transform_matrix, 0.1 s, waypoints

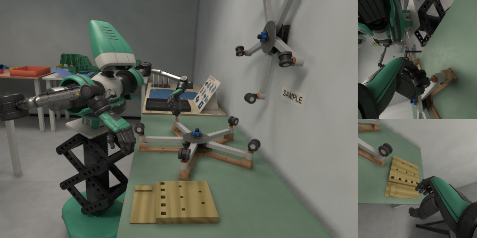R 481 -400 206, 1 0 -100, 99 10 1, 54, tips 15 12 124, 21 82 126, 4 82 125, -13 82 121, -27 84 110. L 340 338 154, 50 -43 -75, 66 75 0, 40, tips 15 -20 124, 21 -75 125, 4 -75 125, -13 -69 122, -27 -71 109. Base. Camera 999 -1052 590, -39 86 -31, 90 43 6
right matrix: -0.100 0.995 0.006 0.481 0.995 0.100 -0.003 -0.400 -0.004 0.006 -1.000 0.206; gripper: 0.054; thumb: 0.015 0.012 0.124; index: 0.021 0.082 0.126; middle: 0.004 0.082 0.125; ring: -0.013 0.082 0.121; little: -0.027 0.084 0.110
left matrix: -0.568 0.657 0.496 0.340 0.495 0.754 -0.432 0.338 -0.658 0.000 -0.753 0.154; gripper: 0.040; thumb: 0.015 -0.020 0.124; index: 0.021 -0.075 0.125; middle: 0.004 -0.075 0.125; ring: -0.013 -0.069 0.122; little: -0.027 -0.071 0.109
base: 0.000 0.000 0.000

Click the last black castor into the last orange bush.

right matrix: -0.108 0.994 0.007 0.481 0.994 0.108 0.000 -0.399 -0.001 0.007 -1.000 0.206; gripper: 0.055; thumb: 0.016 0.012 0.124; index: 0.021 0.081 0.126; middle: 0.004 0.082 0.126
left matrix: -0.568 0.656 0.497 0.340 0.495 0.754 -0.431 0.338 -0.658 0.001 -0.753 0.150; gripper: 0.026; thumb: 0.017 -0.047 0.116; index: 0.021 -0.058 0.122; middle: 0.004 -0.065 0.122; ring: -0.012 -0.070 0.122
base: 0.000 0.000 -0.001
